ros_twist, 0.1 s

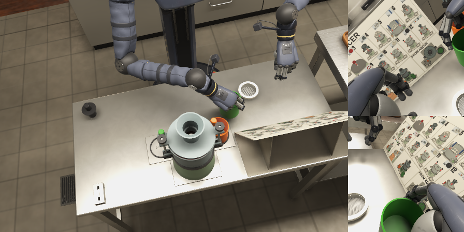R 465 31 114, -21 26 -94, 78 63 0, 75, tips 15 2 124, 24 92 126, 6 92 125, -10 41 58, -21 40 53. L 442 234 171, 0 0 -100, -96 27 0, 27, tips 15 -26 124, 23 -68 126, 6 -68 125, -10 -40 66, -21 -39 60. Base. Camera 1023 -286 1178, -47 7 -88, 32 94 -9

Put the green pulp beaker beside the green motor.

right_twist: {linear: {x: -0.091, y: -0.210, z: 0.022}, angular: {x: -0.03, y: 0.01, z: -0.29}}
right_gripper: {position: 0.060}
right_thumb: {thumb_x: 0.000, thumb_y: 0.000, thumb_z: 0.000}
right_index: {index_x: 0.000, index_y: 0.000, index_z: 0.000}
right_middle: {middle_x: 0.000, middle_y: 0.000, middle_z: 0.000}
right_ring: {ring_x: 0.000, ring_y: 0.000, ring_z: 0.000}
right_little: {little_x: -0.003, little_y: 0.010, little_z: -0.014}
left_twist: {linear: {x: 0.000, y: 0.000, z: 0.000}, angular: {x: 0.00, y: 0.00, z: 0.00}}
left_gripper: {position: 0.027}
left_thumb: {thumb_x: 0.000, thumb_y: 0.000, thumb_z: 0.000}
left_index: {index_x: 0.000, index_y: 0.000, index_z: 0.000}
left_middle: {middle_x: 0.000, middle_y: 0.000, middle_z: 0.000}
left_ring: {ring_x: 0.000, ring_y: 0.000, ring_z: 0.000}
left_little: {little_x: 0.000, little_y: 0.000, little_z: 0.000}
cmd_vel: {linear: {x: 0.000, y: 0.000}, angular: {z: 0.00}}
